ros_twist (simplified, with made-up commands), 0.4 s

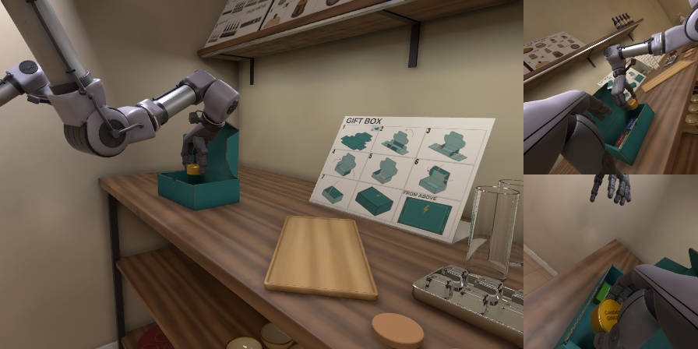R 512 -129 114, 1 5 -100, 22 97 5, 46, tips 14 15 124, 23 75 125, 5 77 125, -13 70 122, -33 70 109. L 395 140 208, 25 -36 -90, -51 74 -44, 96, tips 15 12 123, 26 -106 124, 5 -107 126, -16 -106 122, -40 -103 103. Base. Camera -159 -817 266, 81 55 -18, 56 -83 1

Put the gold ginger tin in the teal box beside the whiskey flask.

right_twist: {linear: {x: 0.018, y: 0.033, z: -0.001}, angular: {x: -0.01, y: 0.00, z: 0.14}}
right_gripper: {position: 0.031}
right_thumb: {thumb_x: 0.000, thumb_y: 0.000, thumb_z: 0.000}
right_index: {index_x: 0.000, index_y: 0.000, index_z: 0.000}
right_middle: {middle_x: 0.000, middle_y: 0.000, middle_z: 0.000}
right_ring: {ring_x: 0.000, ring_y: 0.000, ring_z: 0.000}
right_little: {little_x: 0.000, little_y: 0.000, little_z: 0.000}
left_twist: {linear: {x: 0.000, y: 0.000, z: 0.000}, angular: {x: 0.00, y: 0.00, z: 0.00}}
left_gripper: {position: 0.096}
left_thumb: {thumb_x: 0.000, thumb_y: 0.000, thumb_z: 0.000}
left_index: {index_x: 0.000, index_y: 0.000, index_z: 0.000}
left_middle: {middle_x: 0.000, middle_y: 0.000, middle_z: 0.000}
left_ring: {ring_x: 0.000, ring_y: 0.000, ring_z: 0.000}
left_little: {little_x: 0.000, little_y: 0.000, little_z: 0.000}
cmd_vel: {linear: {x: 0.000, y: 0.000}, angular: {z: 0.000}}
